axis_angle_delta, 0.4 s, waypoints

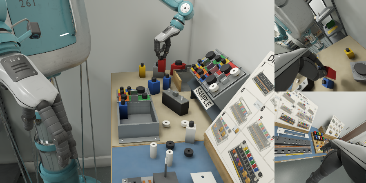R 507 -253 273, 0 0 -100, 100 0 0, 96, tips 15 -12 123, 21 106 124, 4 106 125. L 225 489 149, -1 1 -100, 42 91 0, 2, tips 15 -35 124, 17 -59 126, 6 -44 68. Base. Camera 814 -390 512, -57 68 -46, 77 64 -1

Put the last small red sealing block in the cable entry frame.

right position: 0.0 0.0 0.0
left position: 1.8 -6.9 2.6; rotation: 0.00 -0.01 -1.00 16.4; gripper: 0.0; thumb: 0.2 -1.5 -0.5; index: 0.2 1.5 -0.5; middle: 0.0 0.0 -0.3
base: 0.0 0.0 0.0
